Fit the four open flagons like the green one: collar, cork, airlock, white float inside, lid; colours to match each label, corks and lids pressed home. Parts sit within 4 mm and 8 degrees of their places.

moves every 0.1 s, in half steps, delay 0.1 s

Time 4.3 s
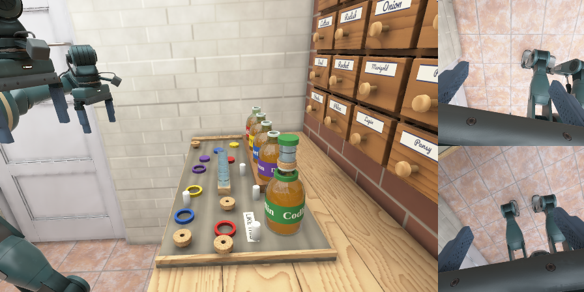C522 R412531355500600500478500402110e374489291 L398552432500600500478500402110e354522487

hold
B503501501
B509503503
B518507506
B528510509
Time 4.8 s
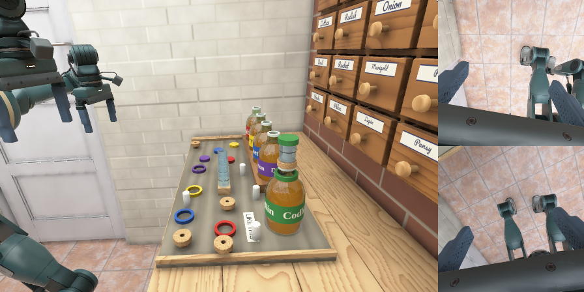C522 R416531356500600500479500402110e379489292 L401552433500600500479500402110e357522488

B537514512
B544517515
B550519517
B556521518
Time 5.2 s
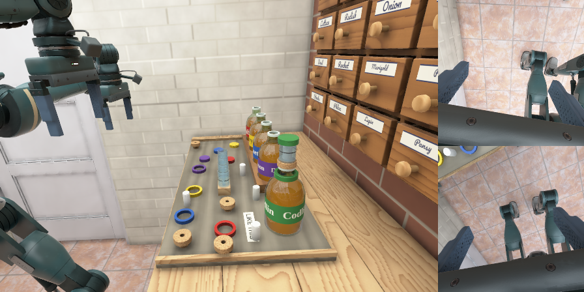C522 R435531364500600500483500401110e401489298 L417552440500600500483500401110e371522493

B560523520
B564524521
B565525522
B566525522
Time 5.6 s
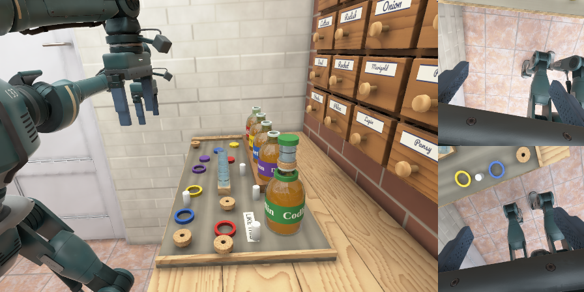C522 R463531376500600500490500401110e433489309 L441552451500600500489500401110e391522501

B564525521
B562524520
B557522519
B553520518
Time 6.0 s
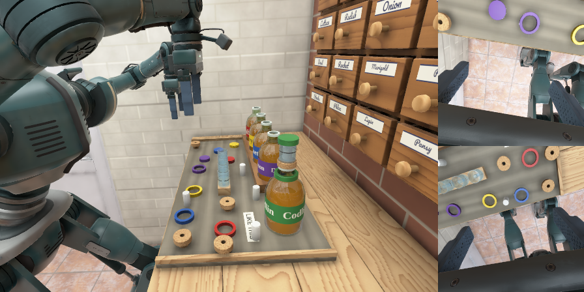C522 R493532392500600500496500400110e464489321 L465552466500600500496500400110e410522511

B547517516
B540515513
B532512511
B524509508
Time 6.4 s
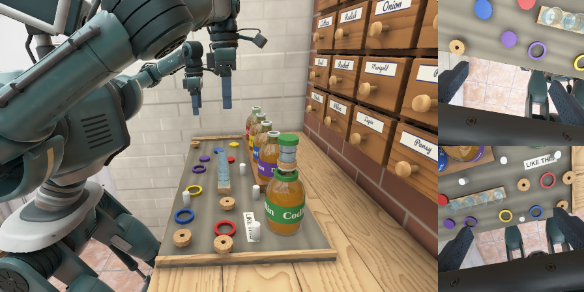C522 R507532401500600500500500400110e484489331 L477552473500600500500500400110e422522518

B514505505
hold
hold
hold
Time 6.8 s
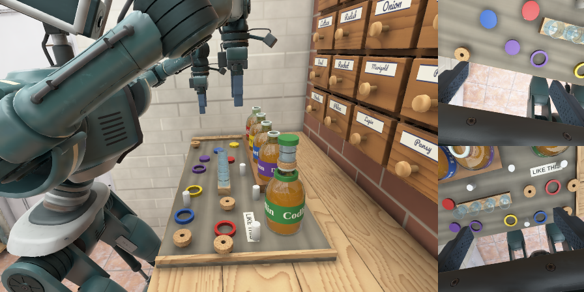C522 R510531403500600500501500400110e488489333 L480552475500600500501500400110e425522519

hold
hold
hold
R499500497 L499500497500500500497
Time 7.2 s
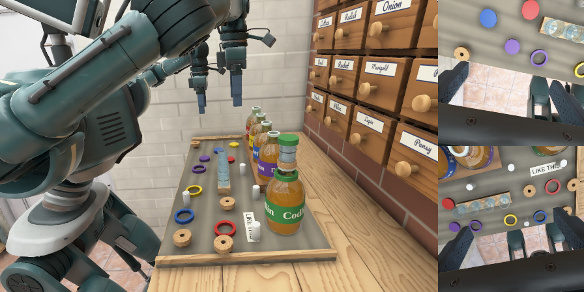C522 R510531403500600500501500400110e488489333 L480552475500600500501500400110e424522519

R496504481 L498504482
R489510459 L495510461500498500491
R483516428 L495514432500492500500e531466494
R481520407 L494520412500486500490
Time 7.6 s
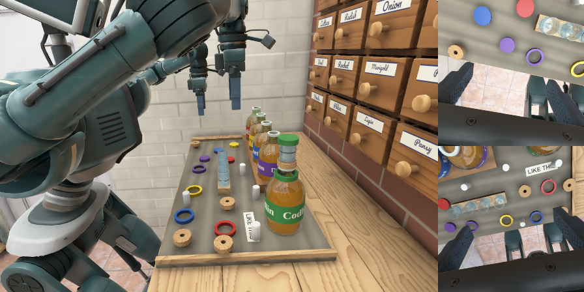C522 R508533395500600500501500400110e488489323 L479554467500600501503501400098e428517518

R478522396 L491526400497484501500
R475524394 L490526397498482499490
R472524394e473514397 L491528395498482499500e577422458
R475524394e465516399 L491530395498482499491e584420443
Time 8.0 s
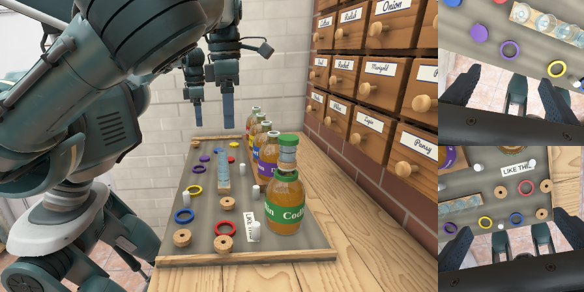C522 R503539373500600501501501400110e484492300 L477560446500600501516501401079e442503512

R475524394e461522401 L490530397497482501500e587428428
R475524394e454530404 L490532397497482501500e592436417
R476524392e447534406 L492534398498482499500e592448403
R476526392e440538411 L491536400500482500500e589458394
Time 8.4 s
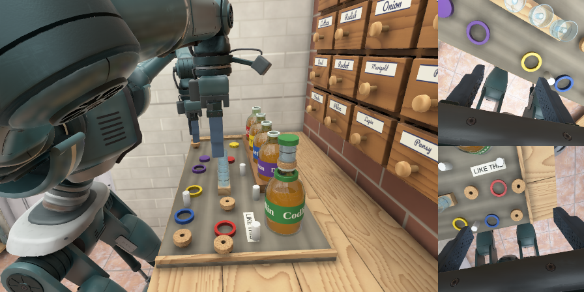C522 R497544350500600501501501400110e474498279 L475567424500600501529501404070e462489494

R475526394 L491538400498482499500e583468385
R475526394 L493540399498482499500e575480379
R475526394 L494544402497482501500e566492378
R474526396 L493548403498482499500e557502377
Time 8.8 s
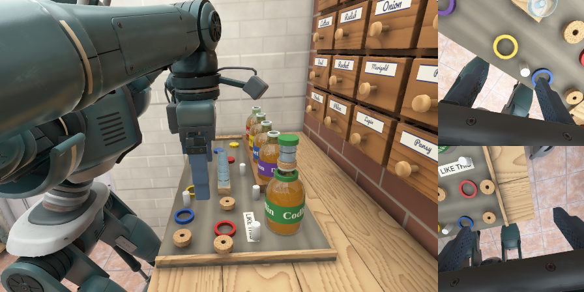C522 R492549327500600501501501400110e457508262 L472576403500600501541501409070e478484468

R476526399 L492554408498484499500e547512377
R478526408 L493562413498486499500e539524382
R484518431 L498568428498490499500e532532396
R490512457 L498568443498494499500
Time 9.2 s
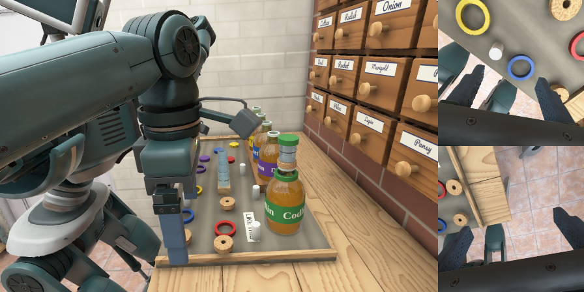C522 R487555308500600501501501400110e440518253 L470589385500600500550501413070e487489443

R496506481 L501556467
L502538487
L502518497
L501506498
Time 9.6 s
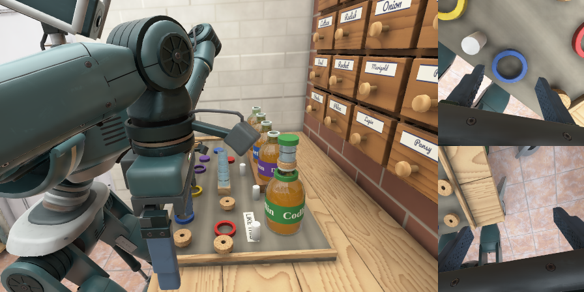C522 R486555306500600500501500400110e438520252 L470597381500600500551500414070e489494435

hold
hold
L499518504
L500536507
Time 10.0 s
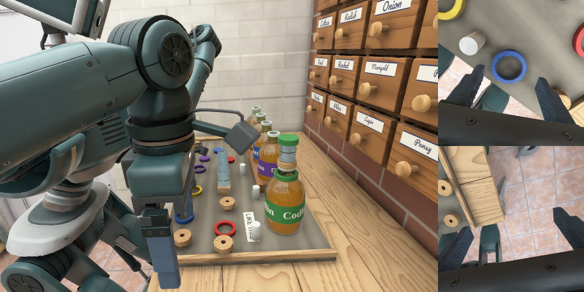C522 R486555306500600500501500400110e438520252 L470599381500600500551500414070e490495435

L499542504
L500534500
L500520500
hold
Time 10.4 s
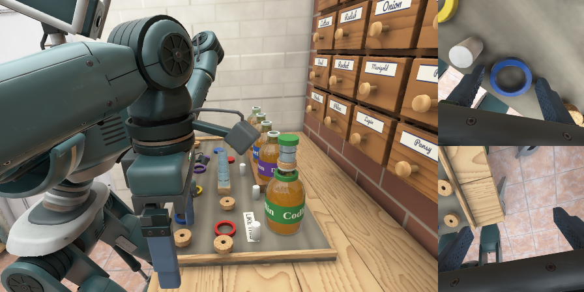C522 R486555306500600500501500400110e438520252 L470606381500600500551500414070e491499432

hold
L500500500502500501480
hold
L500500500500500500500
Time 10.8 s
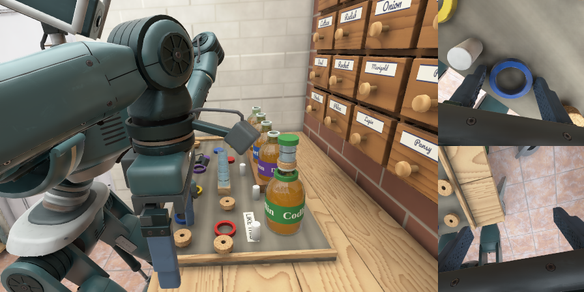C522 R486555306500600500501500400110e438520252 L470606381500600500551500414057e491500432

hold
hold
hold
L500480500
L503458502
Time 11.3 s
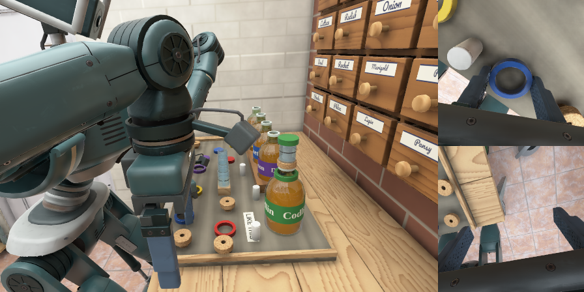C522 R486555306500600500501500400110e438520252 L470606382500600500551500414055e491499432

L512436511e483456539
L523422523
L536418536500502500500
L547422549500504500500
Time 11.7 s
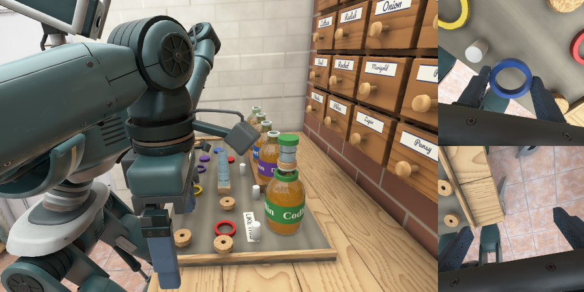C522 R486555306500600500501500400110e438520252 L475589386500600500551500414055e487490445

L556430557500506500500
L560436562501506498500
L562444566503506499500
L563448567503508499500
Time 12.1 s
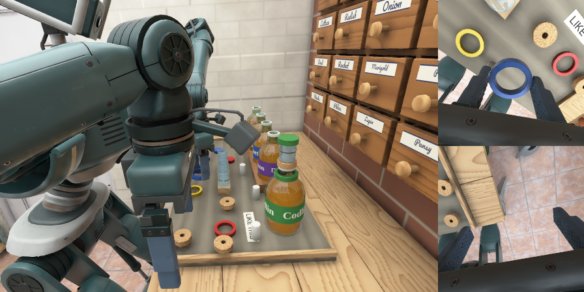C522 R486555306500600500501500400110e438520252 L487575399500600500547500412055e481487466

L567452569502508501500
L568456570500508500500e469506561
L570460571501508498500e472506551
L569464573501508498500e475510544
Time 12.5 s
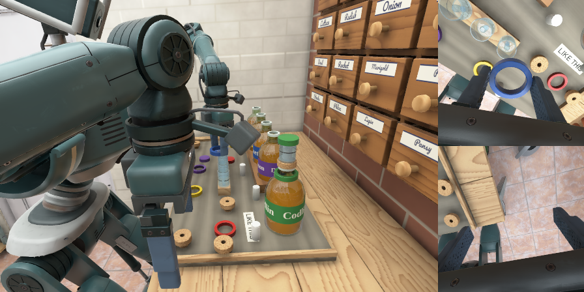C522 R486555306500600500501500400110e438520252 L500566412500600499542499409055e475489480

L569466573503508499500
L571468574503510499500
L571470574501510498500
L572474575501508498500
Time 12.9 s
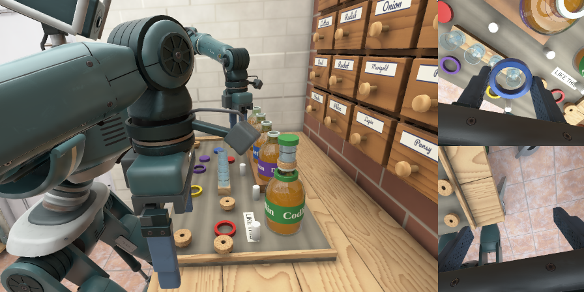C522 R486555306500600500501500400110e438520252 L515559427500600500536500407055e471492487

L572478575501508498500
L571482574503510499500e505510503
L567486572503508499500e508508498
L562492566500506500500e512510493
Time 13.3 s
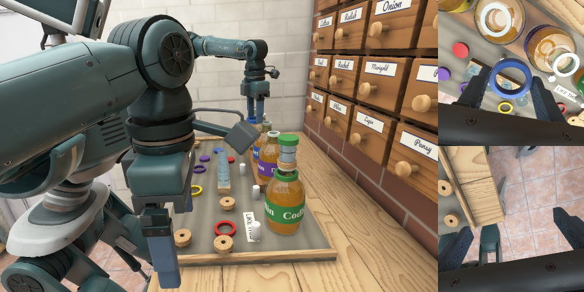C522 R486555306500600500501500400110e438520252 L530554443500600500529500404055e472495489

L547496549500504500500
L529498529
L513498513
hold
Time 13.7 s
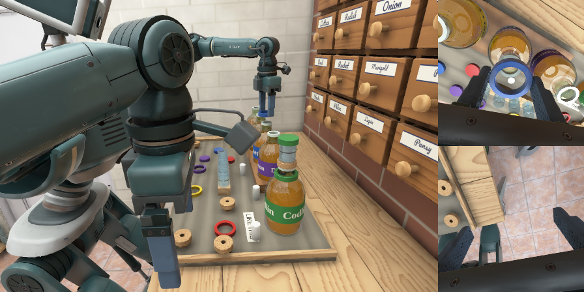C522 R486555306500600500501500400110e438520252 L539553452500600500527500404055e474496488

hold
hold
hold
L498520499
L498536496
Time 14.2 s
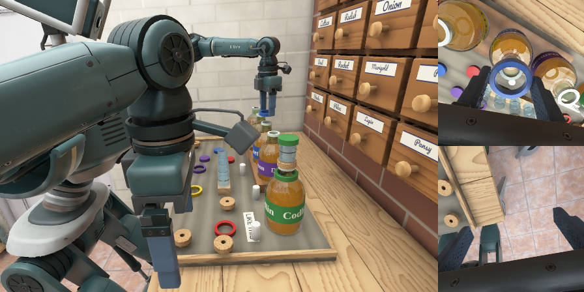C522 R486555306500600500501500400110e438520252 L539554452500600500527500404055e474497488

L498540499
L498532499
L500530500
L500532500
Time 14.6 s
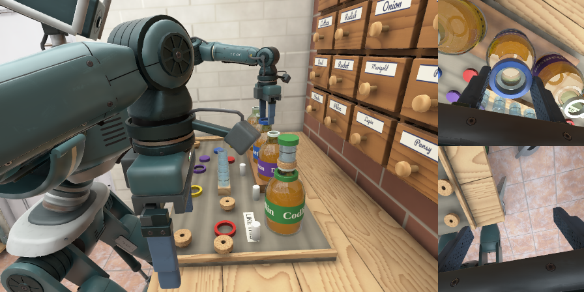C522 R486555306500600500501500400110e438520252 L539562451500600500527500404055e474500489

L500532500
L500528500
L500516500
L500506500
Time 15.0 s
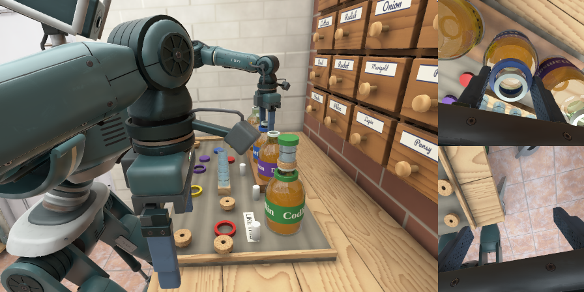C522 R486555306500600500501500400110e438520252 L539567451500600500527500404055e475502489

hold
hold
L500502500500500500512
hold
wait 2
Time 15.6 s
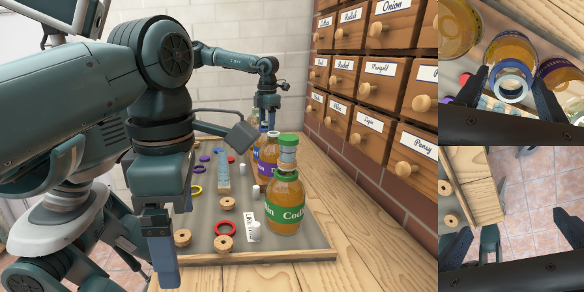C522 R486555306500600500501500400110e438520252 L539568451500600500527500404067e475502490

L500488500
L500468500
L496454495
L483452489e488474499
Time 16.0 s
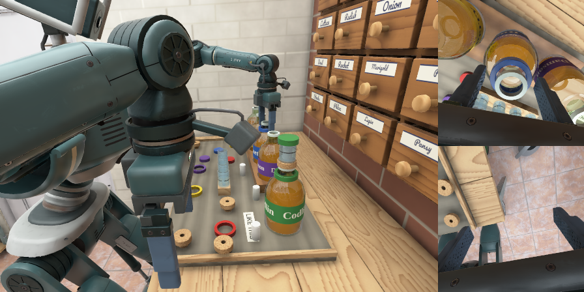C522 R486555306500600500501500400110e438520252 L539563451500600500527500404067e474500489

L462466477e481474507
R500500500 L435490461500502500500e474480516
L416512446500504500503e475490519
L409526441500504500500e479494517
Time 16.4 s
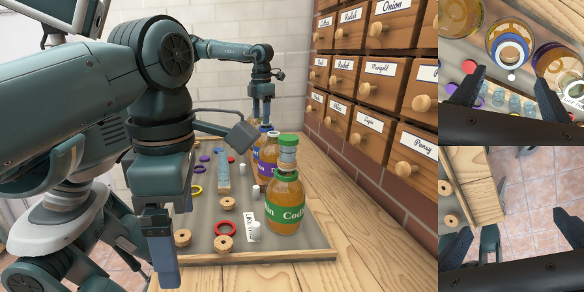C522 R486555306500600500501500400110e438520252 L528559445500600500526500404067e469496492

L411532442499504502500e485496512
L410538444499504502500e491498506
L412544445499504502500e498496499
L413548446499504502500
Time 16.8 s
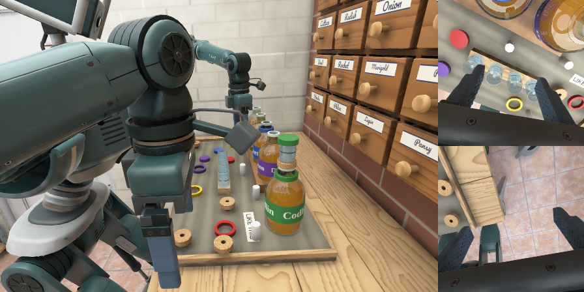C522 R486555306500600500501500400110e438520252 L507567432500600500523500403070e467495493

L415550447499504502500
L417554448499504502500
L419558448499504502500
L423564450499504502500e541504458
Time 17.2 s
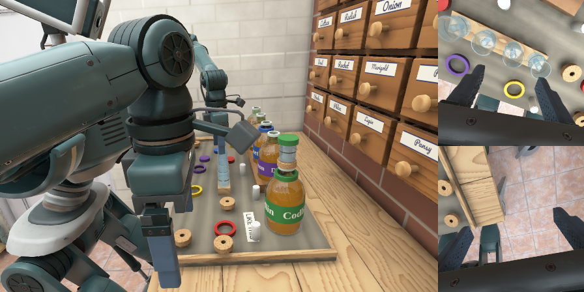C522 R486555306500600500501500400110e438520252 L491577423500600501521501402070e473496489

L428568456e546510449
L436572462497502501500e550520444
L450564471
L469546481
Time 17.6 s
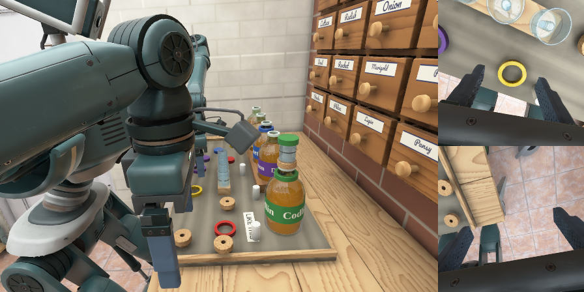C522 R486555306500600500501500400110e438520252 L477592414500600500519500402070e483499477

L484526492500500500500
L495510497
hold
hold
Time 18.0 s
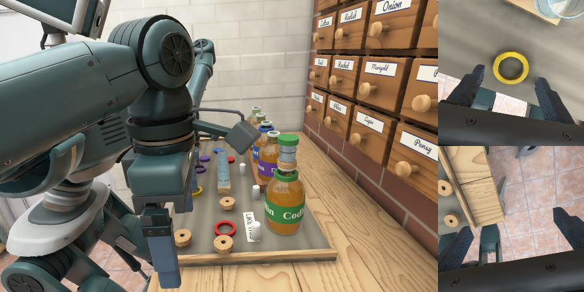C522 R486555306500600500501500400110e438520252 L473597412500600500519500402070e485502474

L502520501
L502540501
L499544502
L500534500e511534498
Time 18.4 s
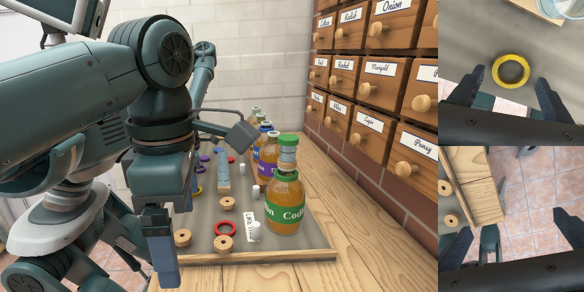C522 R486555306500600500501500400110e438520252 L474602412500600500519500402070e487506473

L500520500e506524502
Le502510501
hold
L500500500500500500481
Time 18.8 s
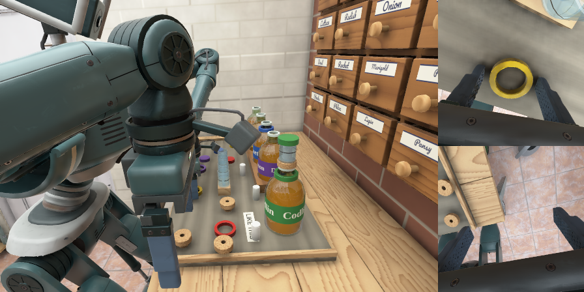C522 R486555306500600500501500400110e438520252 L474606412500600500519500402070e488509473

hold
hold
hold
hold
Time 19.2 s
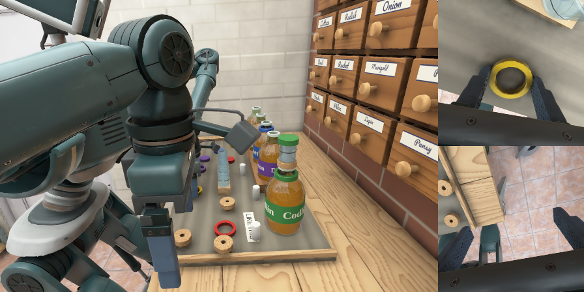C522 R486555306500600500501500400110e438520252 L474606412500600500519500402055e488509473

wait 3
L500478500
L503454502
L516432516
L529420532
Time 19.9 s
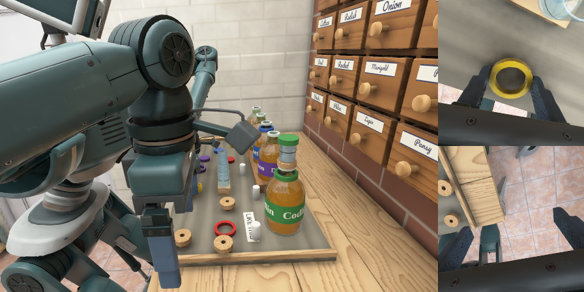C522 R486555306500600500501500400110e438520252 L474599413500600500519500402055e484504477

L544418546
L553422557
L560430565
L565436568
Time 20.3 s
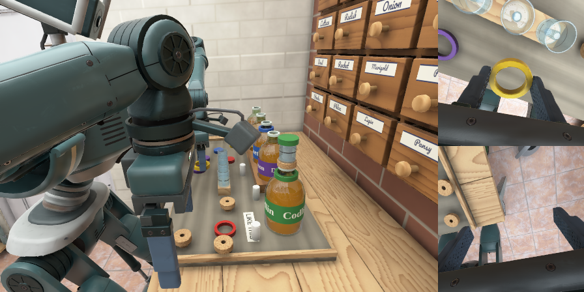C522 R486555306500600500501500400110e438520252 L486580425500600499519499402055e469498493

L567442572503500499500
L569446573e456500533
L569450573e464498524
L569454576
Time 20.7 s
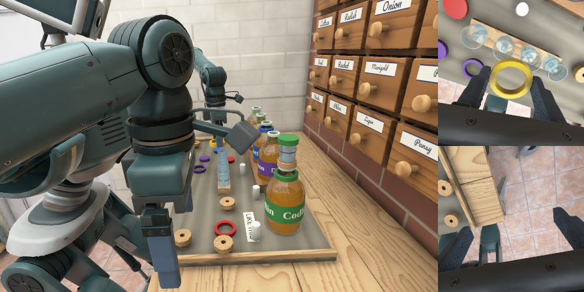C522 R486555306500600500501500400110e438520252 L498570438500600500519500402055e460498501

L571458577
L571460577
L571462577
L573464578
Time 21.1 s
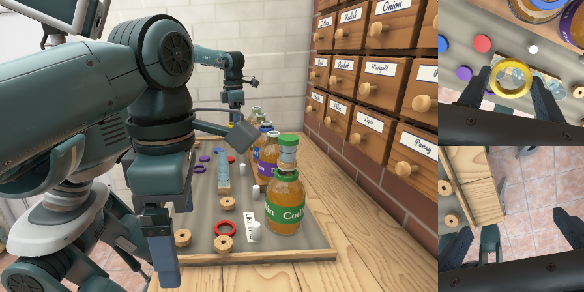C522 R486555306500600500501500400110e438520252 L515559456499600499519499402055e457500504

L574468579504500498500e512494489
L573474581e521492483
L573478578e528496480
L566488571e532508481
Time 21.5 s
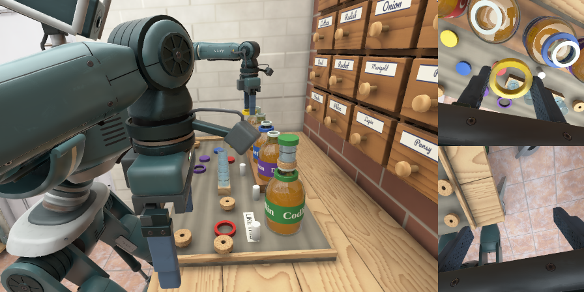C522 R486555306500600500501500400110e438520252 L529554471500600500519500402055e461499501

L550496551e528518487
L532502531
L516502516
hold
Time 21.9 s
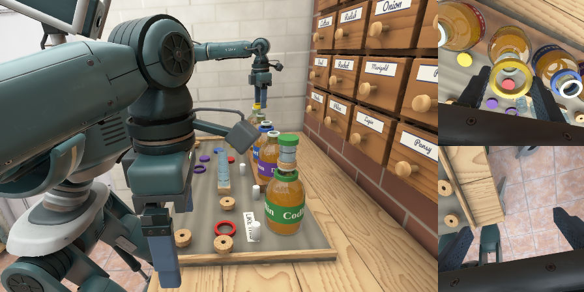C522 R486555306500600500501500400110e438520252 L538553481500600500519500402055e466502499

hold
hold
L500520500
L498538499
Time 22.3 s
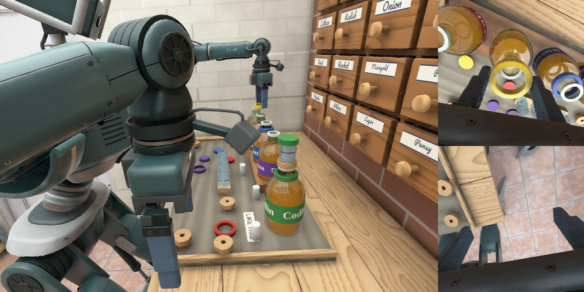C522 R486555306500600500501500400110e438520252 L539555481500600500519500402055e466502499

L498542499
L500532500
L498530499
L500532500
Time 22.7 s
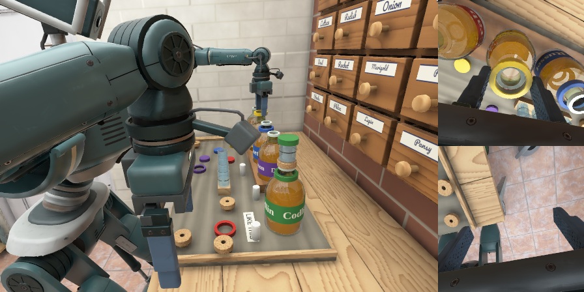C522 R486555306500600500501500400110e438520252 L538562481500600500519500402055e466505500

L500532500
L500530500
L500516500
L499506502
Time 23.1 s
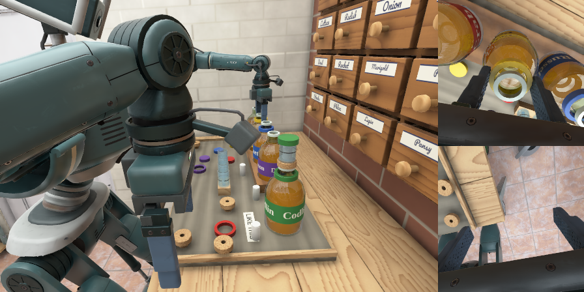C522 R486555306500600500501500400110e438520252 L539567481500600500519500402055e466507500

hold
hold
L500502500502500501512
hold
hold
